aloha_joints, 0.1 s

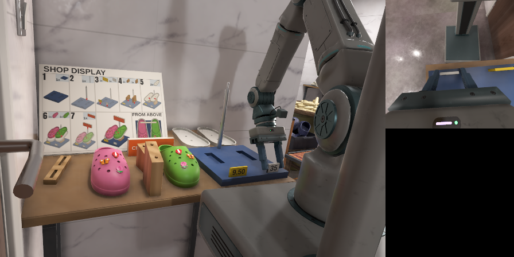R joints 19 41 6 114 -16 55 -6, 393 -126 845, -50 -4 -86, -8 100 0, 53. Torso joints 526. Camera -249 419 1159, 89 -36 -27, -35 -93 11
[0.340, 0.716, 0.102, 1.989, -0.278, 0.968, -0.108, 0.48, 0.526]

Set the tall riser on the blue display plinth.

[0.336, 0.687, 0.111, 1.955, -0.263, 1.029, -0.118, 0.48, 0.526]
